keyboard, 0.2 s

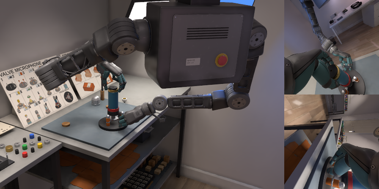R -75 701 1371, -58 62 53, -68 -2 -73, 4, tips 14 33 124, 15 61 125, 6 44 74, -10 40 66. L -125 529 1419, -1 100 2, -98 -1 22, 54, tips 16 -11 124, 24 -80 125, 6 -80 125, -10 -42 58. Base. Camera 738, 1 37 93, 100 -3 0

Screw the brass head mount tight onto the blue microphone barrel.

L> q22 x1 thumb -1 -2 0 ring 0 1 3
